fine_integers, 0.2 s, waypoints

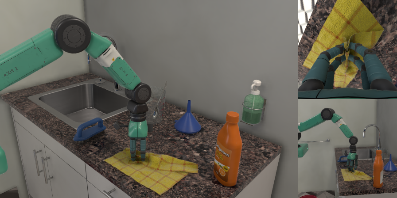R 578 -174 24, -8 -9 -99, 67 73 -12, 0, tips 18 -6 148, 18 9 148, -18 7 148, -18 -8 148. Camera 8 -855 636, 62 68 -39, 74 -67 1
57828,-17386,2384,-11265,-28834,1692,0,1824,-623,14798,1842,901,14806,-1842,701,14777,-1842,-754,14780

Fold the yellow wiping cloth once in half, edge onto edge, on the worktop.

55004,-17520,5384,-13512,-28328,64,42,1822,3010,12234,1842,-4008,10825,-1842,-3957,10857,-1842,3888,10861
